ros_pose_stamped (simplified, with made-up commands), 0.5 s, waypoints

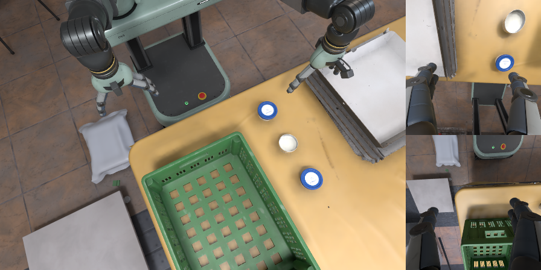R 495 -258 241, 0 0 -100, 0 100 0, 126, tips 0 -75 146, 12 74 147, -12 74 147. L 637 248 167, 0 0 -100, 0 -100 0, 126, tips 0 75 145, 12 -74 147, -12 -74 147. Camera 892 -188 857, -33 10 -94, 44 90 -6
right_pose: {position: {x: 0.4954, y: -0.2584, z: 0.2414}, orientation: {x: 0.000, y: 1.000, z: 0.000, w: 0.000}}
right_gripper: {position: 0.1261}
right_thumb: {thumb_x: 0.0000, thumb_y: -0.0749, thumb_z: 0.1456}
right_index: {index_x: 0.0115, index_y: 0.0736, index_z: 0.1467}
right_middle: {middle_x: -0.0115, middle_y: 0.0736, middle_z: 0.1467}
left_pose: {position: {x: 0.6365, y: 0.2476, z: 0.1672}, orientation: {x: -1.000, y: 0.000, z: 0.000, w: 0.000}}
left_gripper: {position: 0.1261}
left_thumb: {thumb_x: 0.0000, thumb_y: 0.0752, thumb_z: 0.1454}
left_index: {index_x: 0.0115, index_y: -0.0741, index_z: 0.1465}
left_middle: {middle_x: -0.0115, middle_y: -0.0741, middle_z: 0.1465}

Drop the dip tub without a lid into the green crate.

right_pose: {position: {x: 0.5134, y: -0.2261, z: 0.2419}, orientation: {x: 0.005, y: 1.000, z: -0.003, w: 0.019}}
right_gripper: {position: 0.1077}
right_thumb: {thumb_x: 0.0000, thumb_y: -0.0629, thumb_z: 0.1456}
right_index: {index_x: 0.0115, index_y: 0.0616, index_z: 0.1468}
right_middle: {middle_x: -0.0115, middle_y: 0.0616, middle_z: 0.1468}
left_pose: {position: {x: 0.6333, y: 0.2682, z: 0.1668}, orientation: {x: -1.000, y: 0.000, z: 0.000, w: 0.000}}
